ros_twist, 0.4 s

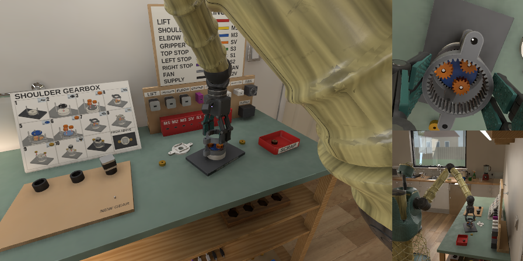R 158 -734 924, 1 0 -100, 42 -91 0, 73. Camera 365 -162 1263, -20 -86 -47, -97 24 -3

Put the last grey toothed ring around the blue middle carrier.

twist: {linear: {x: 0.000, y: 0.000, z: -0.026}, angular: {x: 0.00, y: 0.00, z: 0.00}}
gripper: {position: 0.064}
